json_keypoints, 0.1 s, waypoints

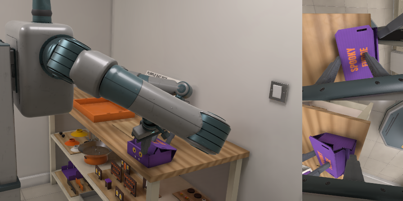R 445 -66 933, 18 47 -86, -98 -1 -22, 0. L 570 -6 933, -42 0 -91, -91 -1 42, 77. Base. Camera -224 -1116 1482, 53 81 -25, 84 -53 6
{"right": {"points": [422.5, -123.3, 1036.7, 454.3, -66.2, 935.6, 434.8, -66.5, 931.2]}, "left": {"points": [621.3, -6.0, 1041.7, 526.6, -7.1, 953.6, 614.0, -5.7, 912.6]}, "base": [0.0, 0.0, 0.000]}

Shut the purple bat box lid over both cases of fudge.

{"right": {"points": [425.2, -122.9, 1033.6, 455.7, -67.1, 931.4, 436.1, -67.4, 927.3]}, "left": {"points": [621.8, -6.7, 1041.7, 526.9, -7.7, 953.8, 613.8, -6.4, 912.7]}, "base": [0.1, -0.3, 0.000]}
